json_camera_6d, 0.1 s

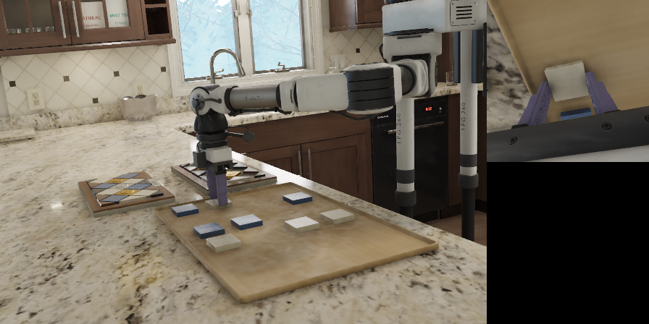R -58 81 1190, 9 97 21, 40 16 -90, 49. Base. Camera 348, -9 -97 -21
{"arm": {"position": [-0.058, 0.081, 1.190], "rotation": [0.914, -0.160, 0.373, 0.396, 0.158, -0.904], "gripper": 0.049}, "base": [0.000, 0.000, 0.000]}

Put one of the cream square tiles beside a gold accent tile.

{"arm": {"position": [-0.058, 0.069, 1.189], "rotation": [0.914, -0.160, 0.373, 0.397, 0.158, -0.904], "gripper": 0.043}, "base": [0.000, 0.000, 0.000]}
